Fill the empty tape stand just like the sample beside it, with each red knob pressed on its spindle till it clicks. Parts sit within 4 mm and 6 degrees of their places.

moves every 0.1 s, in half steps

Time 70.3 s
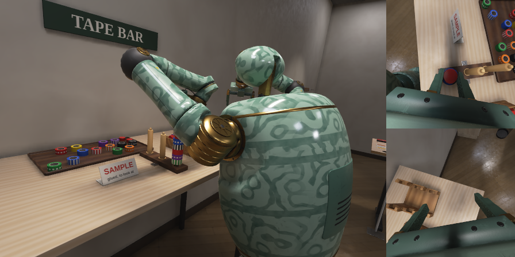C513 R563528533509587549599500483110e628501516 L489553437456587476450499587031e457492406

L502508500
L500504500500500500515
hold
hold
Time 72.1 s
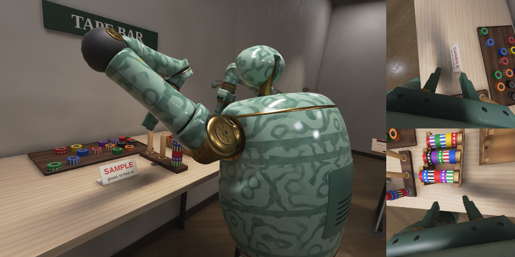C513 R529541488474596490539520590056e604515524 L463541415457587476451500587046e450488366

R420524394484414543500
R420522394489416550500
R420522394492418556500
R422522394495424563500
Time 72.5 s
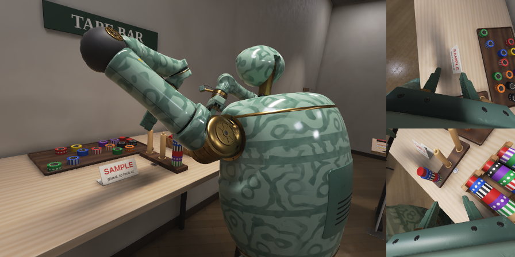C513 R512547466459583461471529591056e590529525 L462541414456587475450500587046e450488365

R425522398497430567500
R437532414499442561500
R450540432499458551500
R470538458501474536500
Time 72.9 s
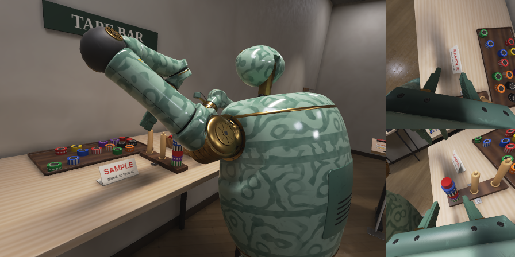C513 R498553448449562440428508569056e580546522 L462541414456587475450500587046e450488365

R485528478501486522500
R495514491
hold
hold
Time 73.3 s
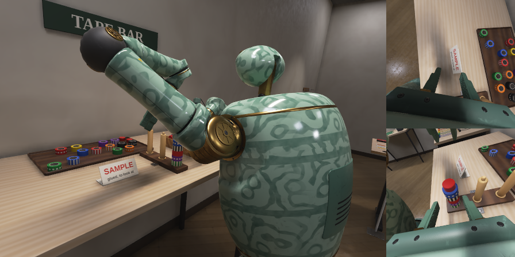C513 R496557445447557437424500565056e579551521 L462541414456587475450500587046e450488365

hold
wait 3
R491514491
R481528482
R471538470
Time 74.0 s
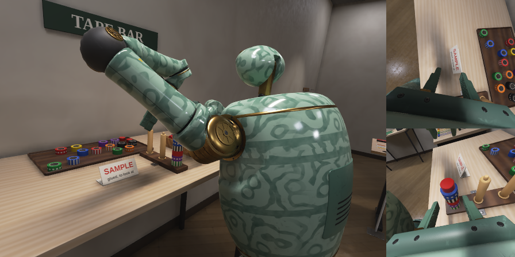C513 R493561443447558437424500565056e577553520 L462541414456587475450500587046e450488365

R464542463500500502500
R471536466
R480524477
R492510489
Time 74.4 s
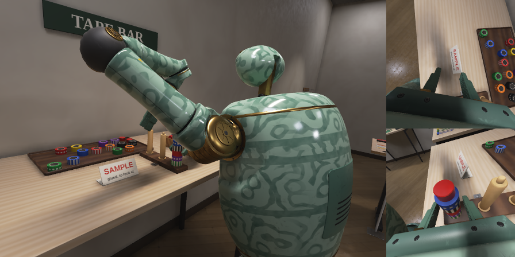C513 R487568436447557437424500565056e571557515 L462541414456587475450500587046e450488365

R497502496
hold
R500498500500500500478
hold
hold
